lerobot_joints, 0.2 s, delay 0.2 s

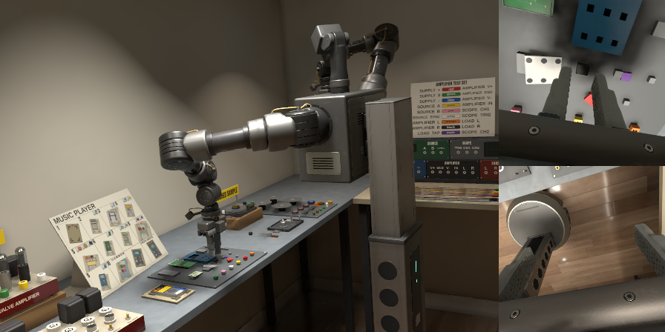R joints 9 135 5 129 -69 43 135, 305 -465 436, 0 0 -100, 0 -100 0, 110. L joints 87 35 -117 110 -63 -13 -17, 447 257 43, 0 0 -100, 1 -100 0, 24. Torso joints 791. Base. Camera -642 1603 623, 55 -82 -16, -83 -55 -9
{"right_j1.pos": 9.0, "right_j2.pos": 135.0, "right_j3.pos": 5.2, "right_j4.pos": 128.5, "right_j5.pos": -68.8, "right_j6.pos": 43.0, "right_j7.pos": 135.4, "right_grip.pos": 100, "left_j1.pos": 86.5, "left_j2.pos": 35.5, "left_j3.pos": -117.3, "left_j4.pos": 110.3, "left_j5.pos": -63.0, "left_j6.pos": -12.6, "left_j7.pos": -16.9, "left_grip.pos": 22, "t1.pos": 790.8, "forward.pos": 0.0, "left.pos": 0.0, "turn_left.pos": 0.0}

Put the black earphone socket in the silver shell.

{"right_j1.pos": 9.0, "right_j2.pos": 135.0, "right_j3.pos": 5.2, "right_j4.pos": 128.5, "right_j5.pos": -68.8, "right_j6.pos": 43.0, "right_j7.pos": 135.4, "right_grip.pos": 100, "left_j1.pos": 84.8, "left_j2.pos": 35.2, "left_j3.pos": -117.4, "left_j4.pos": 108.7, "left_j5.pos": -62.1, "left_j6.pos": -13.5, "left_j7.pos": -16.2, "left_grip.pos": 22, "t1.pos": 790.8, "forward.pos": 0.2, "left.pos": 0.0, "turn_left.pos": 0.0}
